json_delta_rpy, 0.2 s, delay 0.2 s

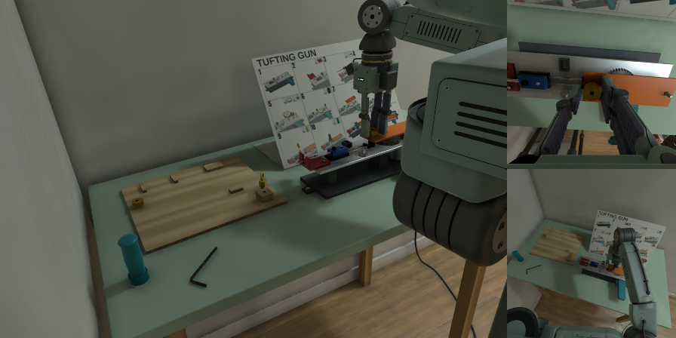R 583 -297 119, 0 0 -100, -10 -100 0, 30. Base. Camera 58 382 457, 75 -48 -46, -58 -81 -9

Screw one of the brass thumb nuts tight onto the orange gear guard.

{"arm": {"grip": 0.00}}
